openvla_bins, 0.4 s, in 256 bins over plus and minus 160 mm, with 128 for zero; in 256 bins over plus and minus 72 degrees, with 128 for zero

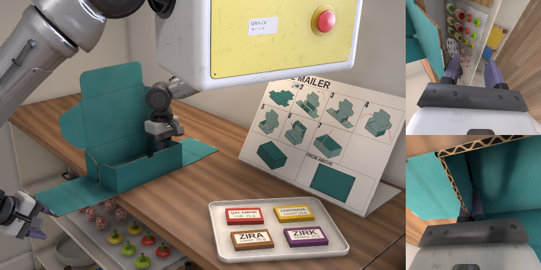R -118 49 1345, 3 93 36, -72 27 -64, 3. L -394 221 1112, 53 41 74, -48 87 -13, 50. Base. Camera 1402, 0 -92 -39

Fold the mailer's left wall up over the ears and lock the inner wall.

128 128 128 128 128 128 0 141 61 114 131 129 126 137 128 128 128
